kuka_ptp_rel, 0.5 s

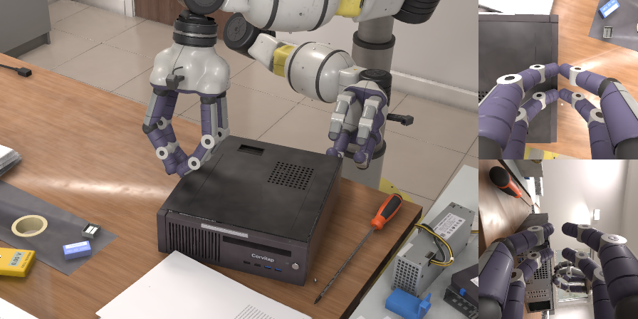R joints 36 -9 -79 81 -60 -62 86, 734 324 112, 94 31 10, -10 -3 99, 14, tips 29 -20 235, 29 20 234, -29 20 234, -29 -23 235. L joints 82 1 -69 40 -124 88 -35, 1010 109 122, 26 9 -96, 33 -95 0, 0, tips 29 13 234, 29 -9 234, -29 -9 231, -29 13 234. Torso joints 591. Camera 1924 924 930, -67 -50 -55, -61 79 2

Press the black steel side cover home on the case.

R: PTP_REL {A1 -0.57, A2 0.25, A3 -0.32, A4 0.20, A5 -0.65, A6 -0.20, A7 0.34}
R: GRIP(13.6)
R: SET_ring({ring_x 0.0, ring_y 3.1, ring_z -0.7})
L: PTP_REL {A1 0.99, A2 1.48, A3 -0.31, A4 0.53, A5 -0.29, A6 -0.62, A7 -0.80}
L: GRIP(0.2)
